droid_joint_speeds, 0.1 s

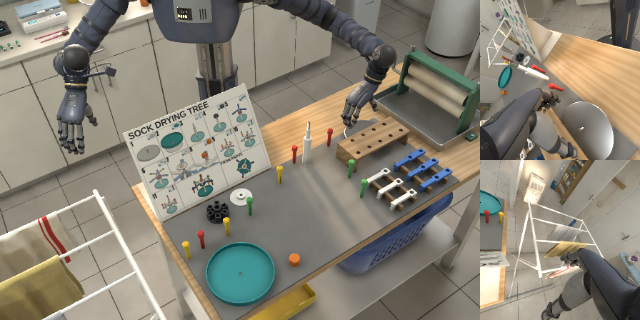R joints 35 38 -25 116 33 -94 35, 546 -241 1129, 0 0 -100, 100 0 0, 96, tips 15 -12 123, 21 106 124, 4 106 125, -13 107 122, -28 104 102. L joints -44 37 54 102 78 -89 -96, 193 563 973, 0 27 -96, -44 86 24, 92, tips 15 7 124, 21 -100 126, 4 -100 125, -13 -100 122, -27 -98 106. Torso joints 870. Base. Camera 1439 382 1984, -69 -14 -71, -15 99 -5

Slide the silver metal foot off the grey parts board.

[-0.01, 0.01, 0.01, 0.00, 0.01, 0.01, 0.00, 0.00, 0.000, 0.000, 0.000, 0.000, 0.000, 0.000, 0.000, 0.000, 0.000, 0.000, 0.000, 0.000, 0.000, 0.000, 0.000, 0.10, 0.00, -0.36, -0.39, 0.05, 0.06, -0.79, 0.05, 0.000, 0.000, 0.000, 0.000, 0.000, 0.000, 0.000, 0.000, 0.000, 0.000, 0.000, 0.000, 0.000, 0.000, 0.000, 0.000, 0.000, 0.000, 0.00]
